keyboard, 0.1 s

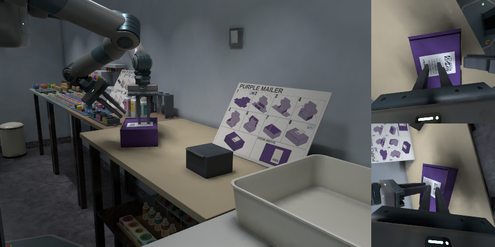R -277 255 1313, 73 68 8, -68 73 -7, 14. L -185 296 1344, 0 100 0, -100 0 -10, 28. Base. Camera 386, 0 22 98, 100 0 0

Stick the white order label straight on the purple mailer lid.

R> a2 r3 s7 L> a6 r9 s1
